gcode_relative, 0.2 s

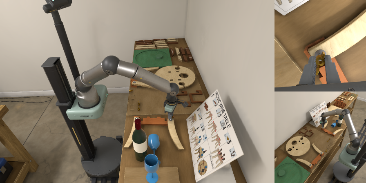R 618 -161 72, 1 3 -100, -44 -90 -3, 16. Base. Camera 501 -976 929, -8 78 -62, 100 4 -8

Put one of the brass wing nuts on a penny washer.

G91 G1 X0.0 Y-0.1 Z-3.3 A0.0 B0.0 C0.0 S0.0
